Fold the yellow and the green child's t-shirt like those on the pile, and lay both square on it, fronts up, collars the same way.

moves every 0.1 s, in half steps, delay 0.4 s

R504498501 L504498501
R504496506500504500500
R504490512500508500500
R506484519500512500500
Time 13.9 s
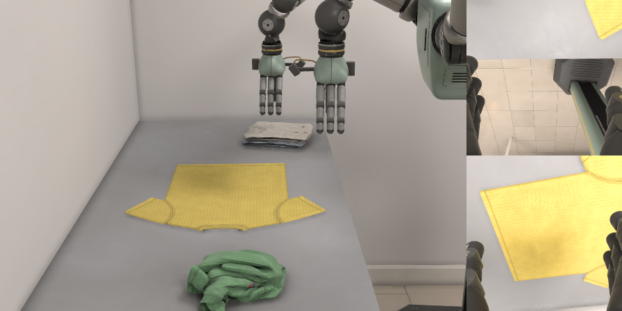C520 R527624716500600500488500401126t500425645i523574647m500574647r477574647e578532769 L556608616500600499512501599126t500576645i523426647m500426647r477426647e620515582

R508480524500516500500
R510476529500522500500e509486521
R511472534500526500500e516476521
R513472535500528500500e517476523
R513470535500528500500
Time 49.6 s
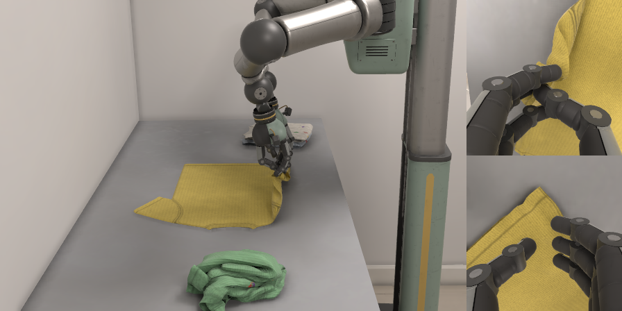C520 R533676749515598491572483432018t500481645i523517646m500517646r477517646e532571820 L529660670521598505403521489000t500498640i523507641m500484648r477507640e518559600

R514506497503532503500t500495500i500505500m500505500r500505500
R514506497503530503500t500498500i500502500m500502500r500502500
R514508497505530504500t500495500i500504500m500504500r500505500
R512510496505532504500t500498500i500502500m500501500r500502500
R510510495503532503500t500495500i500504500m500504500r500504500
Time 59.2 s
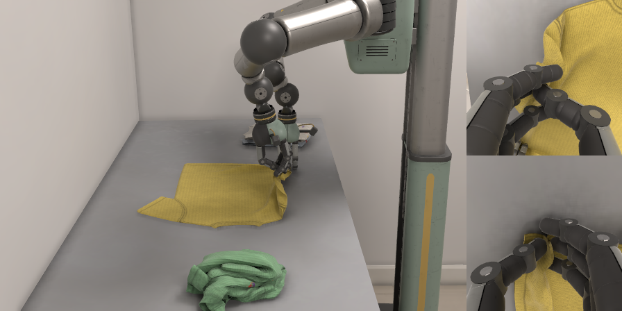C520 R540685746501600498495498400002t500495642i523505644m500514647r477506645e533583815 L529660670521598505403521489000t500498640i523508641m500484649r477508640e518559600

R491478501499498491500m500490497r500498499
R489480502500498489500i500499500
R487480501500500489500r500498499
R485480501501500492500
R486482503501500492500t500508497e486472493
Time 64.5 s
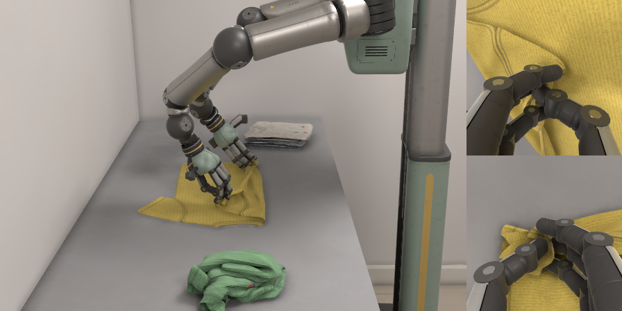C520 R508681749561580499498500400001t500495643i523502644m500514648r477502645e516573775 L489680674545589500419541541000t500497640i523508641m500484649r477508640e502568637

R519484501500500513500i500499500 L520472499498490506500
R523484500500500513500 L523472496496488505500
R528486500500500513500 L525472496496488505500
R528488500500500513500 L526472499496488505500
R530488500500500513500 L529474498496488505500e510482472
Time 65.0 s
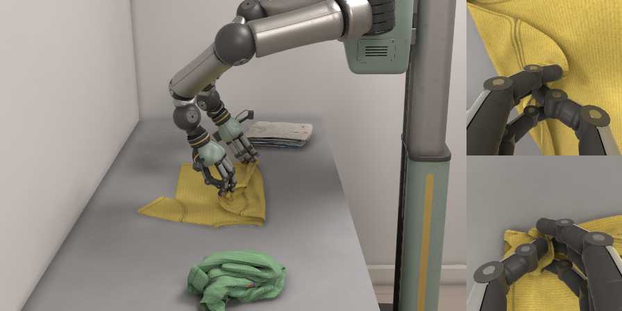C520 R511677749552585499498500400001t500495643i523501644m500514648r477502644e517567788 L493673674540591501414538533000t500497640i523508641m500484649r477508640e504564628

R532490499498500512500 L530476499498490506500
R536492501498500512500 L531476497495490507500
R538494501500502511500 L530478499496488505500
R538498501500502511500 L532480499496488505500
R539500499500500511500 L533482497496488505500
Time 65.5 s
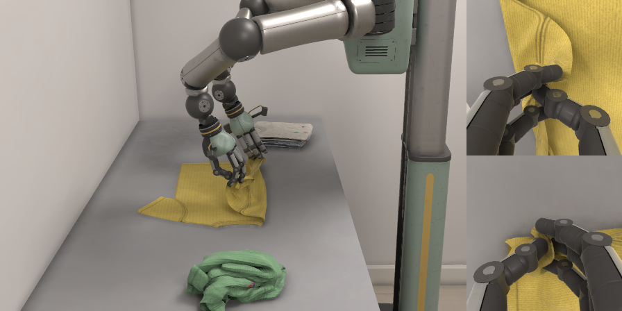C520 R518674749542591499498499400001t500495643i523501644m500514648r477501644e520564800 L500666673535594502409534522000t500497640i523508641m500484649r477508640e507560618

R539500499500500513500 L535484498496488505500
R538502501500500513500 L535486498498488506500
R538506501498500512500 L535486498497488507500
R538508501500500513500e507504511 L535488498495490507500
R536508501500500511500 L535490498496490505500
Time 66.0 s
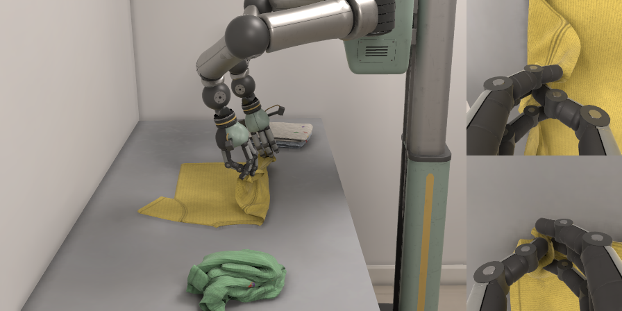C520 R527674749531595499498499400001t500495643i523501644m500514648r477501644e523564808 L508662673530595502405530511000t500497640i523508641m500484649r477508640e510558611

R532508499500500511500 L537490499496488505500
R532512501500500513500 L537492499496488505500t500486491
R530514500500500513500 L537494499496488505500
R527514502500500513500 L539496499496488505500
R525514503500500513500 L539496499497490507500
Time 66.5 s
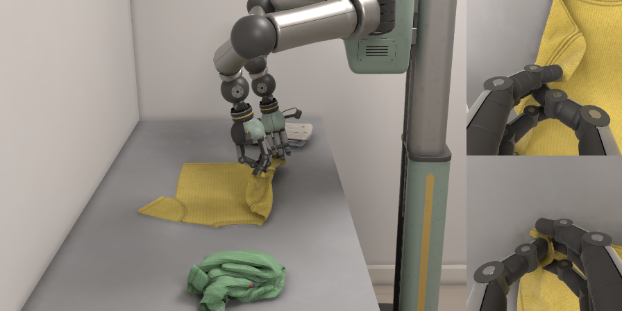C520 R536676749520598499498499400001t500496643i523501644m500514648r477502644e525566812 L517659672524597502403524499000t500497640i523508641m500484649r477508640e513558606

R521516501500500511500 L535498498497490507500
R515516499500500511500 L533500497496490505500
R513514500498500510500 L529502498497490503500e497498503
R508512501498500510500 L523502500497492503500e495500507
R504508501499500508500 L521500501499494504500e499504504
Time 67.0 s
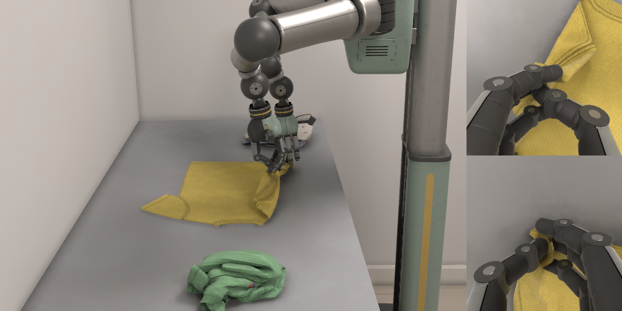C520 R543681749509600498498499400001t500496643i523501644m500514648r477502644e527571812 L527658671517598501402517488000t500497640i523508641m500484649r477508640e515559604

R504506501500500506500 L517500500499496502500
R504504501
hold
hold
R502500501
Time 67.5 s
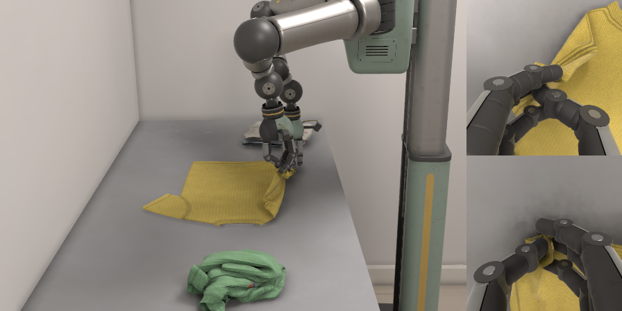C520 R544684749501600498498498400001t500496643i523501644m500514648r477502644e528574813 L533659671515599500403514481000t500497640i523508641m500484649r477508640e514560604

L502498501499500502500
hold
R502500501
hold
hold
hold
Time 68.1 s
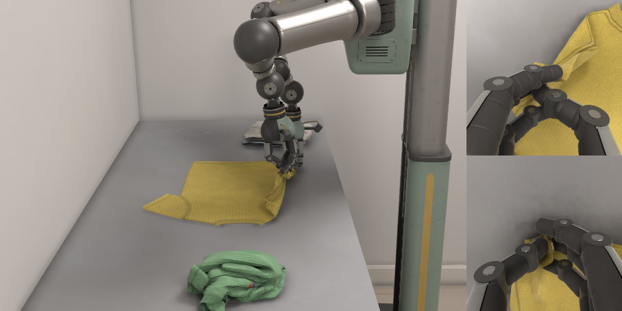C520 R544684749500600498498498400001t500496643i523501644m500514648r477502644e528574813 L533659671514599500403514481000t500497640i523508641m500484649r477508640e514560605

hold
Rt500504498i500503501m500490497r500502501
Rt500496500i500507501m500494497r500506502
Rt500492501i500509502m500496498r500508502
Rt500492502m500496498r500507502
hold
Rt500495501i500504501m500498499r500504501
Rt500495500i500506500m500501499r500505500
Ri500505500m500502499
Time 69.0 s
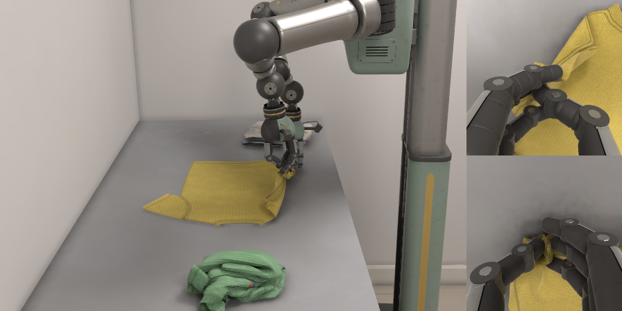C520 R544684749500600498498498400006t500489644i523508646m500513647r477509646e528574813 L533659671514599500403514481000t500497640i523508641m500484649r477508640e514560605

R500498500t500498500m500503499
Rt500499500m500502500r500502500
Rt500496500i500504500m500505501r500505500
R503498499i500504500
Rt500496500
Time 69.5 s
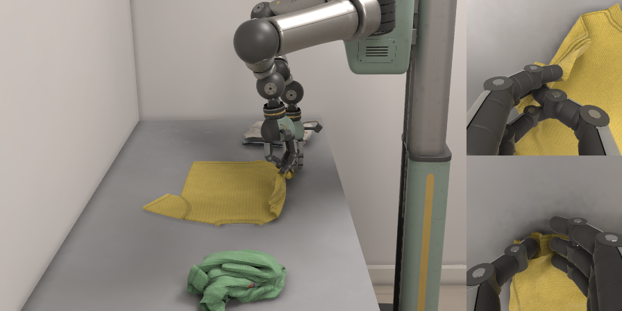C520 R544684749500600498498498400013t500484645i523515646m500514646r477514646e528574813 L533659671514599500403514481000t500497640i523508641m500484649r477508640e514560605

Rm500502500
hold
Rt500498500i500502500m500502500r500502500
R502498501t500495500i500505500m500505500r500505500
Rt500496500m500504500r500504500
hold
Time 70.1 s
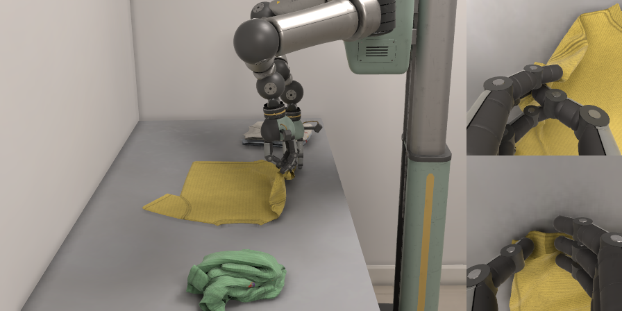C520 R544684748500600498498498400022t500479645i523519646m500519647r477519646e528574813 L533658671514599500403514481000t500497640i523508641m500484649r477508640e514560605

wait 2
Rt500498500i500502500m500502500r500502500
R502498501t500495500i500504500m500505500r500505500
Ri500504500
hold
R502498501
hold
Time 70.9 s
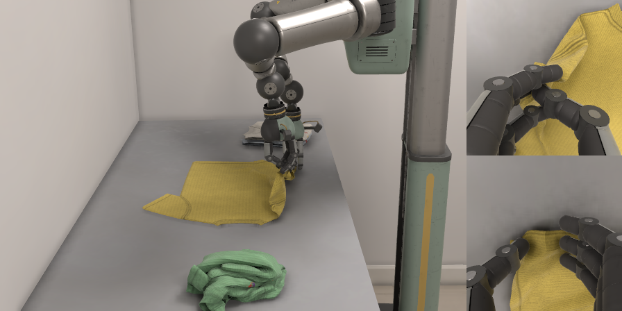C520 R544684749500600498498498400034t500474645i523525647m500525647r477525647e528574813 L533658671514599500403514481000t500497640i523508641m500484649r477508640e514560605

Rt500498500i500502500m500502500r500502500
Rt500497500i500503500
Rm500502500r500502500
hold
R502496501i500501500m500501500r500501500
R502488501r500501500
R502482501t500499500i500501500m500502500r500502500
R502476501e495480496
R502474501t500498500i500502500e493476495
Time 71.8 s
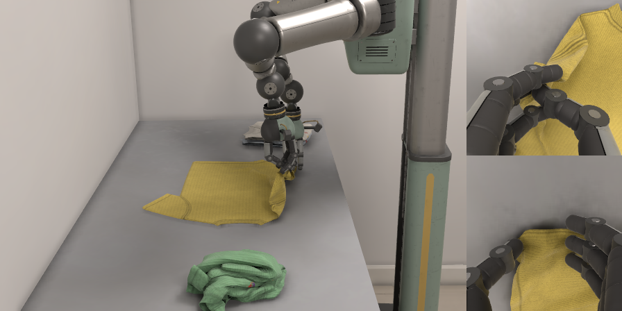C520 R544684749500600498498498400045t500468645i523530647m500530647r477530647e528574813 L533658671514599500403514481000t500497640i523508641m500484649r477508640e514560605

R502474501r500501500
R502474501t500498500m500501500r500501500
R502476501i500501500r500501500
R502480501
hold
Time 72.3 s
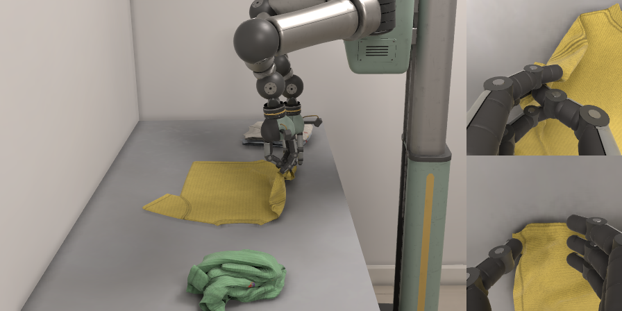C520 R544678749500600498498498400047t500467645i523532647m500532647r477532647e527569813 L533659671514599500403514481000t500497640i523508641m500484649r477508640e514560605

hold
hold
Rt500499500i500502500m500501500r500502500
Rt500491502i500511501m500509502r500512501
Rt500477504i500533502m500523503r500537500
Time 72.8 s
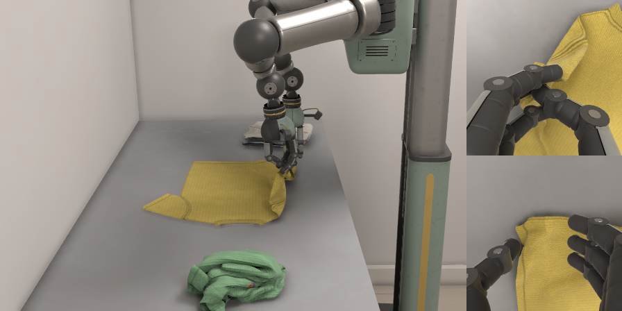C520 R544674749500600498498498400049t500466645i523533647m500532647r477533647e526566813 L533658671514599500403514481000t500497640i523508641m500484649r477508640e514560605

Rt500468502i500551494m500532501r500552492
Rt500466497i500549486m500531497r500549485
Rt500478496r500534484
Rm500510498r500518488
Rt500495498i500511492m500504499r500509493
Ri500509493
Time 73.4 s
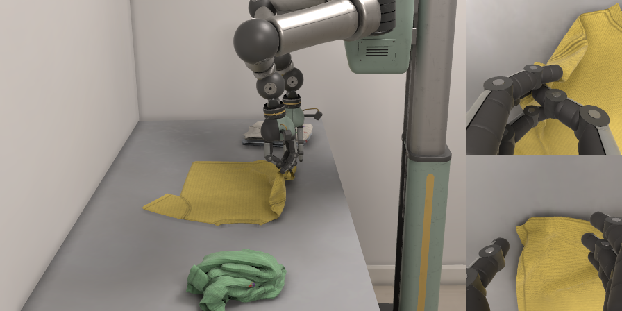C520 R544674749500600498498498400100t500441649i523574646m500559650r477576645e526566813 L533658671514599500403514481000t500497640i523508641m500484649r477508640e514560605

Rt500499500m500498501
R502496501t500499500m500499500r500504496
R502494501501500503500t500502500m500498500r500503497
R503494499500500504500t500501501m500498501
R504496500500500506500t500505502i500498502m500493503r500502498
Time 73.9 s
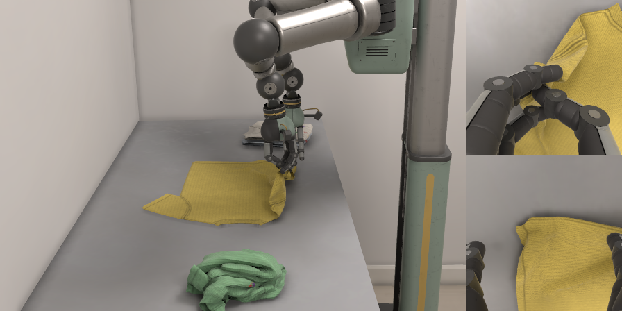C520 R544674749500600498498498400126t500425645i523601631m500574647r477599632e526566813 L533658671514599500403514481000t500497640i523508641m500484649r477508640e514560605

R504498501500502506500t500501499i500501500m500499499r500504497
R502500501500502506500t500504499m500497499
R502500501500500506500t500506498m500495498
R504502501502500507500t500509499m500497499
R504502501502500507500t500509499m500497499
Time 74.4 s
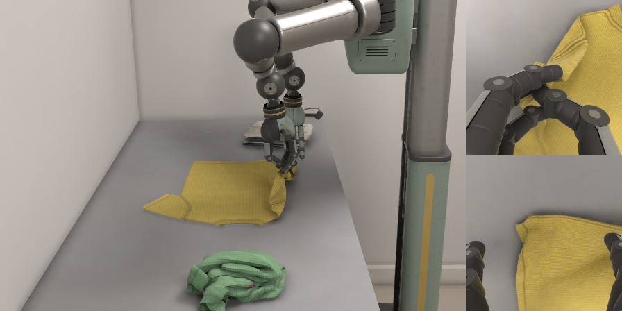C520 R544673749497600498498498400124t500428646i523602630m500569649r477599633e526566812 L533659671514599500403514481000t500497640i523508641m500484649r477508640e514560605

R503502499499500508500t500503500m500496500
R502502501499502508500t500504500m500495500
R502504501500502506500t500506500m500494500
R504504501500500506500t500509500m500495500
R504506501502500507500t500508500m500494500
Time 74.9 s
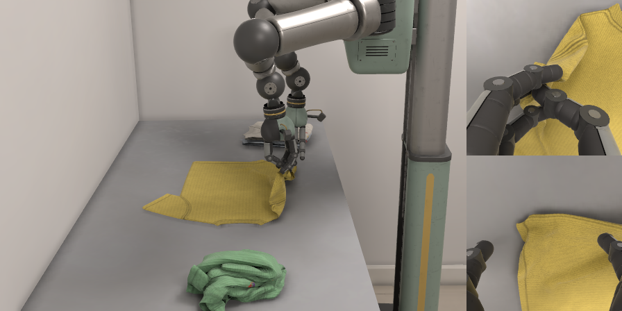C520 R544673749491600499498498400108t500438645i523602630m500563647r477603629e525568811 L533659671514599500403514481000t500497640i523508641m500484649r477508640e514560605

R502506501502500507500t500507500m500495500
R503506499499502508500t500506500m500494500
R503508499499502508500t500506500m500492500
R504508501500500506500t500506500e508520501
R504508501502500507500t500506500m500492500e506524502
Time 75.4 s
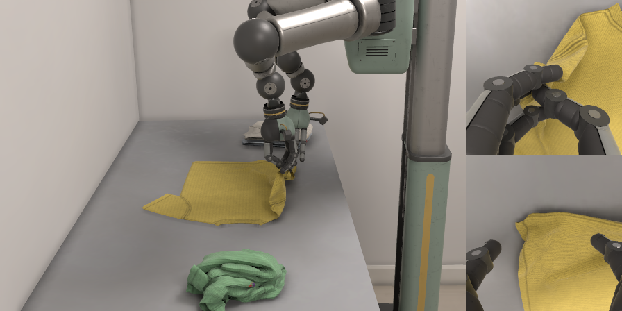C520 R544675749484599499497498400091t500446645i523602630m500555647r477603629e525571809 L533658671514599500403514481000t500497640i523508641m500484649r477508640e514560605

R502510501501500509500t500507500m500494500e501518496
R502512501499500508500t500507500m500495500
R502512501500502506500t500507500m500494500
R504512501500502506500t500507500m500492500e509520499
R504512500500500506500t500508500e514526503
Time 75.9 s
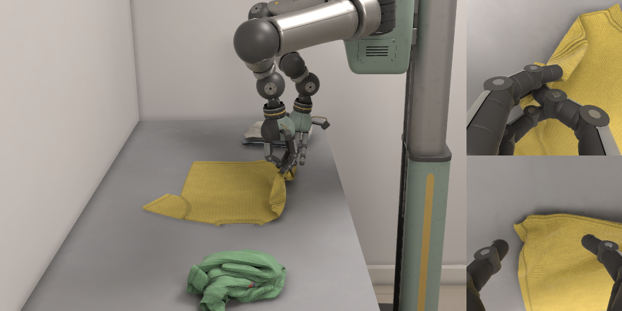C520 R544677749478598499496498400074t500454645i523602630m500545646r477603629e526576808 L533658671514599500403514481000t500497640i523508641m500484649r477508640e514560605

R502510501500500506500t500505500m500495500
R502510501500500506500t500505500m500495500
R502510501t500505500m500495500e511514504
R503508499501500503500m500495500e512518509
R503504499t500503499i500501499e507512505
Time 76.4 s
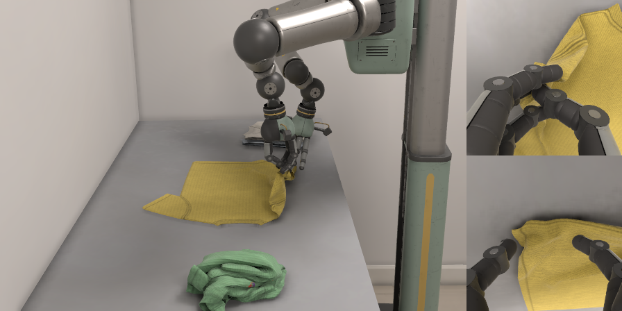C520 R544681749472596499495498400055t500464645i523602630m500536647r477603629e528581808 L533659671514599500403514481000t500497640i523508641m500484649r477508640e514560605

Rm500499500
R502498501t500502500m500498500
Rt500506499i500499500m500491498r500497502
Rt500499500i500502498m500499500r500499500
Rt500499500i500503497r500501499
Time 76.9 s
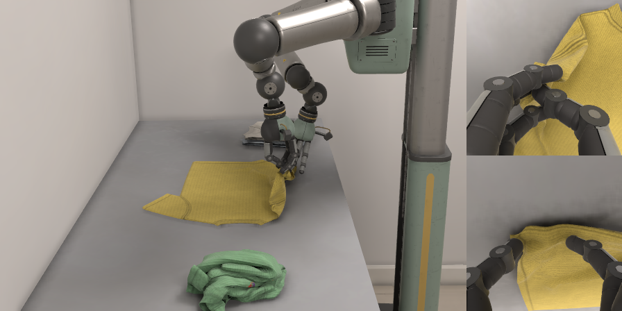C520 R544683749469595500495499400043t500469645i523601630m500530647r477603629e530585808 L533659671514599500403514481000t500497640i523508641m500484649r477508640e514560605

Ri500504496
R503500499i500504496
R503502499
R502502501
R502502501
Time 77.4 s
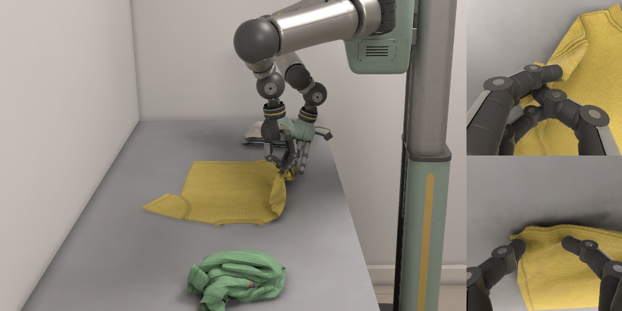C520 R544683749469595500495499400039t500470645i523600632m500527646r477602629e530585809 L533658671514599500403514481000t500497640i523508641m500484649r477508640e514560605

R502502501
R502502501
R502502501
R502502501
R502502501
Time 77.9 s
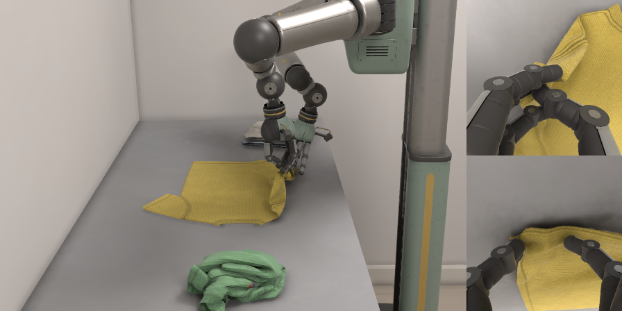C520 R544684749469595500496499400041t500470645i523599632m500528647r477603629e530585809 L533658671514599500403514481000t500497640i523508641m500484649r477508640e514560605

R503502499
hold
hold
hold
hold
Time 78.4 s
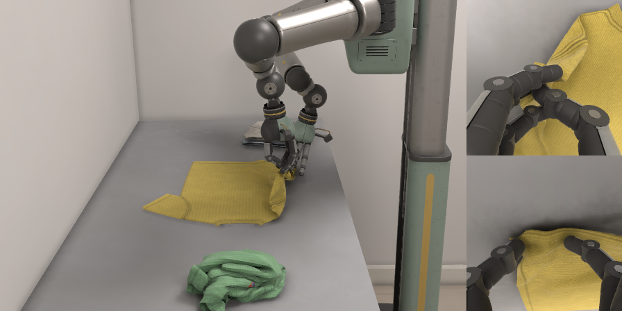C520 R544685749469595500495499400041t500470645i523599632m500528647r477603629e530585809 L533658671514599500403514481000t500497640i523508641m500484649r477508640e514560605

R502500501
hold
R502502501
hold
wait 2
R503502499
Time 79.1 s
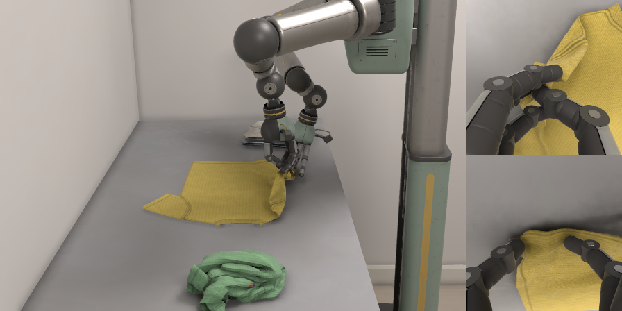C520 R544685749469595500495499400041t500470645i523599632m500528647r477603629e530586809 L533658671514599500403514481000t500497640i523508641m500484649r477508640e514560605

Rt500499501
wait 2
Rt500502500i500503497m500498500
Rt500503499m500495499r500499501
Rt500507498i500500499m500488497r500495504
R503500499t500511497i500497502m500483495r500494505
Rt500511498i500495504r500494505
R504500500t500507499i500496503m500494499r500494505
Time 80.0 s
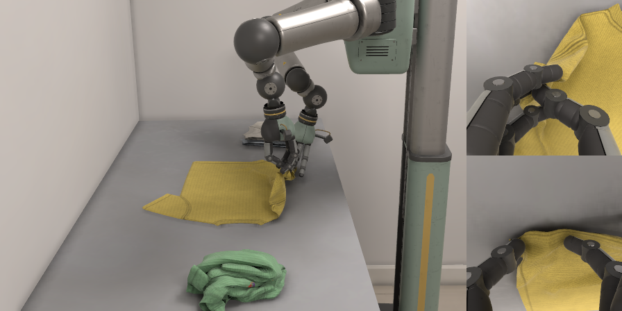C520 R544685749469595501495499400039t500471645i523599632m500528647r477603629e530586809 L533659671514599500403514481000t500497640i523508641m500484649r477508640e514560605

Rt500501501i500498502m500503502r500494505
Rt500499502i500501499m500505503r500493505
R502500501i500504497m500503502r500496503
R502502501t500500501i500503497r500499500
Rt500499501i500501499
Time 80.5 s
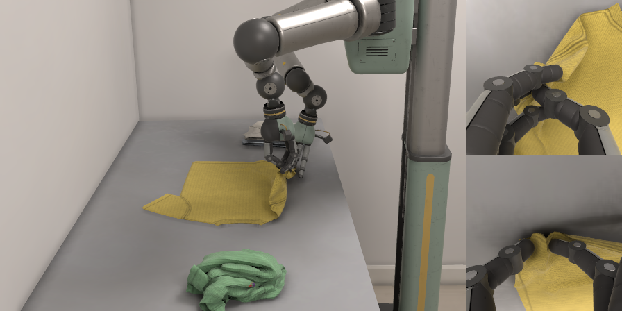C520 R544686749469595500495499400013t500482642i523591639m500512643r477595635e531586809 L533659671514599500403514481000t500497640i523508641m500484649r477508640e514560605

Rm500501501r500502499
Rr500503498
Rt500497502i500503498m500502501r500504497
Ri500507494r500504497
Ri500509493m500503501r500507495
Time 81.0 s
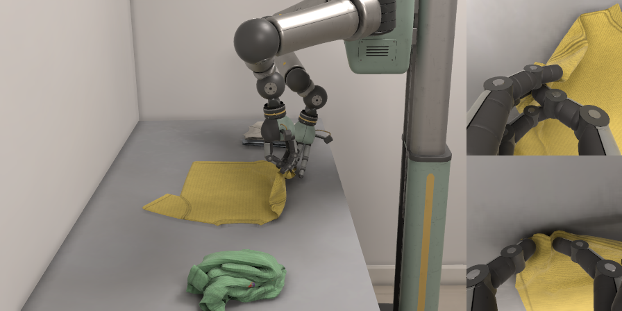C520 R544686749469595500495499400017t500482643i523593637m500516645r477592638e531586809 L533658671514599500403514481000t500497640i523508641m500484649r477508640e514560605

R503500499t500499501m500500501r500511491
Rt500501500i500503498m500496499r500507494
Rt500505499i500498502m500490497r500502498
R502502501t500509497i500494505m500485494r500496504
Ri500493506m500487495r500494505
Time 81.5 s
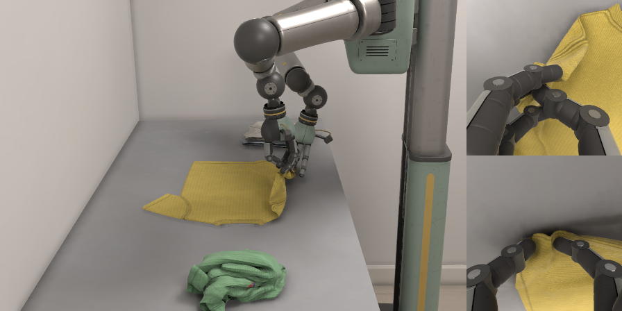C520 R544685749469595500495499400018t500482644i523602630m500518646r477597634e531586809 L533659671514599500403514481000t500497640i523508641m500484649r477508640e514560605

Rt500507498i500493505m500491497r500494505
Rt500504500i500494505m500496500r500493505
R503502499t500500501i500493505m500501501r500495504
Ri500494504m500501501r500498501
Ri500498501
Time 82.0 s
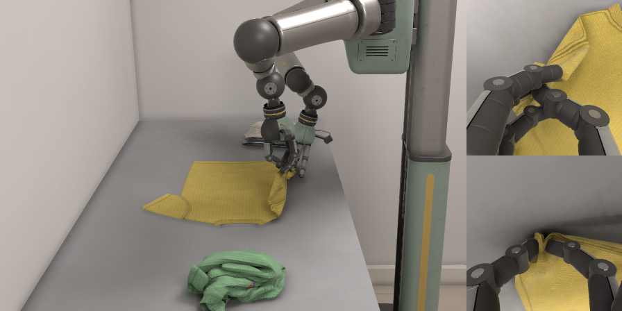C520 R544686749469595500495499400002t500488642i523595635m500507643r477595636e531586810 L533658671514599500403514481000t500497640i523508641m500484649r477508640e514560605

Rt500502500m500497499
R502500501t500504499i500499501m500492497r500497502
Rt500506498i500496502m500490496r500494503
R503502499t500507498i500496502m500490496r500494503
Ri500498501m500490496r500495503
Ri500496502r500494503
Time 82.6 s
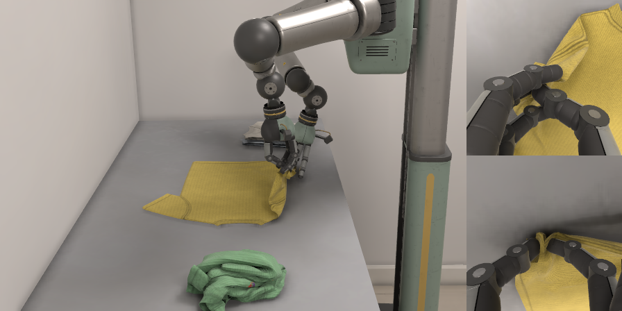C520 R544686749469595500495499400003t500488643i523589639m500509644r477591639e531586810 L533659671514599500403514481000t500497640i523508641m500484649r477508640e514560605

Rm500489496
hold
Ri500496502r500497501
Rt500507497m500489495
R502500501
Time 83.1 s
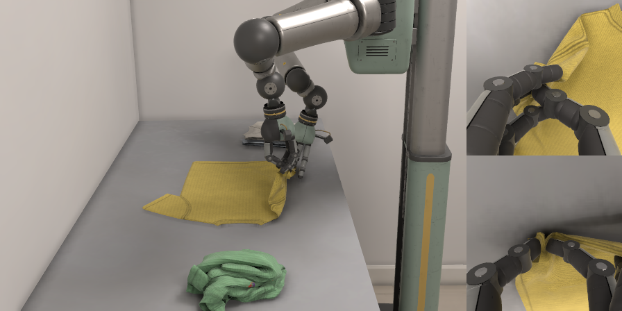C520 R544686749469595500495499400001t500489643i523584642m500508644r477582643e531586810 L533658671514599500403514481000t500497640i523508641m500484649r477508640e514560605

Ri500497501
hold
Ri500497501
Ri500497501
hold
R502498501499500497500
R500494500498502495500i500498501
R500488500498502493500t500507498m500490496
R499486502500500489500t500504499i500499501m500495498
R497484501499500487500t500502500i500501500m500497499r500502500
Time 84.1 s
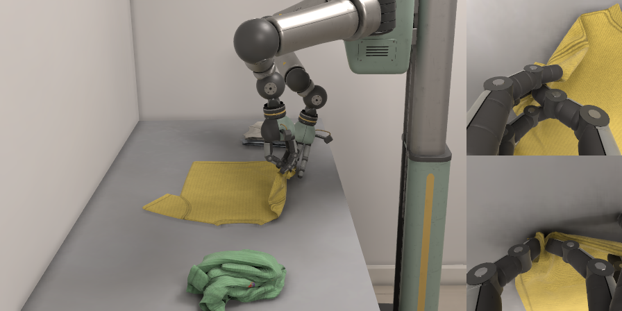C520 R544685749470595499495498400001t500489643i523579644m500507645r477578645e531585811 L533659671514599500403514481000t500497640i523508641m500484649r477508640e514560605

R496482500497500486500i500503499r500504499
R493480502497500486500i500504498r500504498
R492478504497500484500i500504498r500503498
R490478503497500484500
R488480504497502484500i500502499r500502499
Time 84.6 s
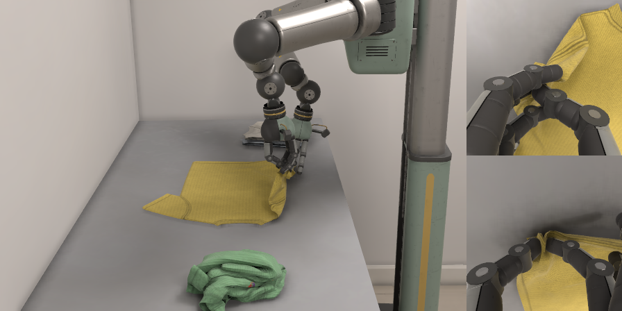C520 R543682749480598498494497400001t500489644i523579645m500508645r477580644e531580814 L533658671514599500403514481000t500497640i523508641m500484649r477508640e514560605

R486482503497502484500 L497498503501502498500
R483482504497500484500i500501499 L493498508502504494500
R485484505497500484500 L488498510503506493500
R483486504497500484500 L483498511503508493500
R483486506497502484500 L479498511505510493500
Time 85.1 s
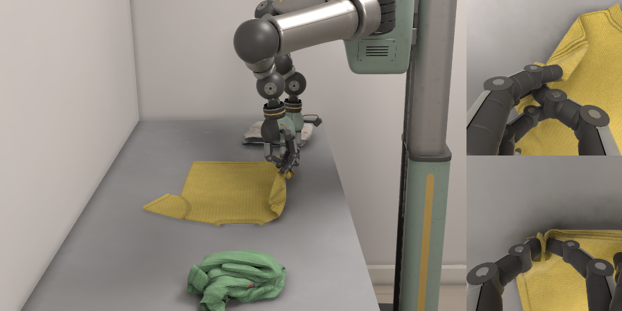C520 R540677750495600495493495400001t500489644i523583643m500508645r477584642e532572819 L532658671515599500403514482000t500497640i523508641m500484649r477508640e514560605

R481486506497502484500i500501500e499478508 L477500511505510491500
R481490506497500486500e499482504 L477502511504510489500
R481492506497500484500e497486501 L474504512504512489500
R478492507497500484500 L472506511504512489500
R478494507497500484500 L473508509505512487500
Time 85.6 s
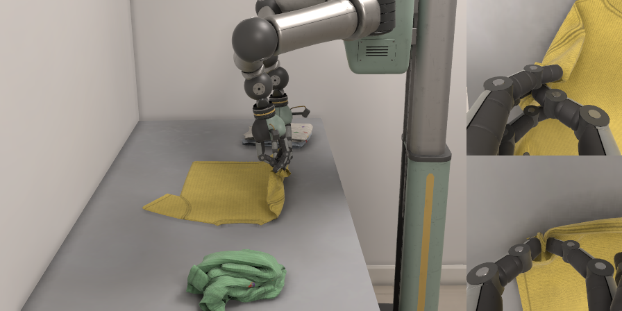C520 R535673751510599492491493401001t500489644i523584642m500508645r477584642e532567822 L527658674522597502403522490000t500497640i523508641m500484649r477508640e513559606

R481496506497502484500 L473508509506512489500
R479498505496502483500 L473510509506512489500
R479500505497500484500 L474512507504512489500
R481500506497500484500 L474514505504512489500
R481502506497500484500 L474514505504512489500
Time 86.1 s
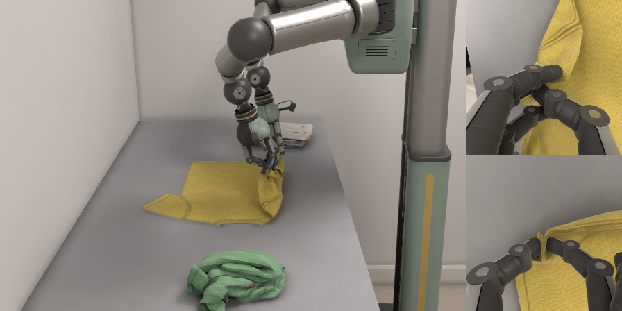C520 R530671753525596489489491401001t500489644i523585642m500508645r477584642e532564822 L519661677534594503406534502000t500497640i523508641m500484649r477508640e510560611

R483506506497500486500 L478516507504510489500
R483508506497502484500 L478518507506512489500
R483508506497502484500 L479518505506512489500
R483510504497500484500 L479518505504512489500e480498554
R486510503497500484500 L482520504504512489500e481496557
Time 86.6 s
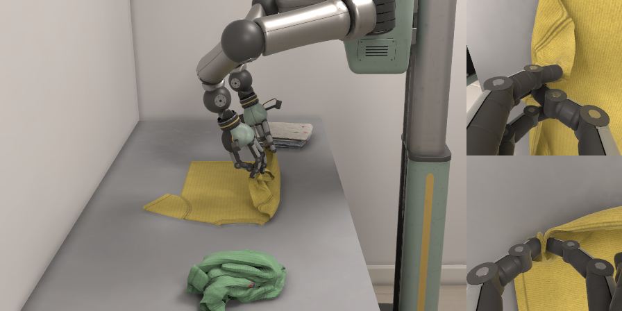C520 R524672755539591486488490401001t500489644i523585642m500508645r477584642e529565818 L512665679545589502411544514000t500497640i523508641m500484649r477508640e506562620

R488512504497500486500 L479522505505512491500e483504556
R490514505497500486500 L484524503504512489500
R492516504497502484500 L486524503504512489500
R492516504497502484500 L489526502504510489500
R495516502499500487500 L489526500504510489500
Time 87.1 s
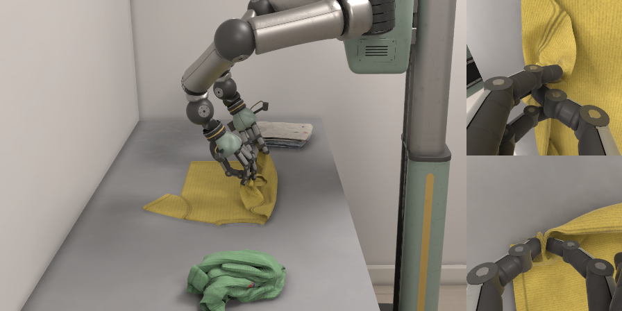C520 R520675756553583482485488402001t500489644i523585642m500508645r477584642e525569810 L506671680554584501419552526000t500497640i523508641m500484649r477508640e502563632

R496514500499500487500 L491524501503510491500
R497514501498500489500 L493522502503510493500
R500512500499500491500 L497518501503508493500
R502508501498500493500 L499512502504506495500
R502504501500500496500 L502508501503504499500
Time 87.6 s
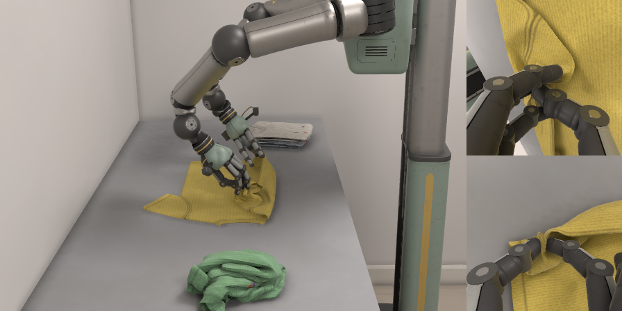C520 R518679757564574480483488402001t500489644i523585642m500508645r477584642e521574798 L502678681563577498428560536000t500497640i523508641m500484649r477508640e501570648

L503504499501502498500
R504500500
hold
hold
hold
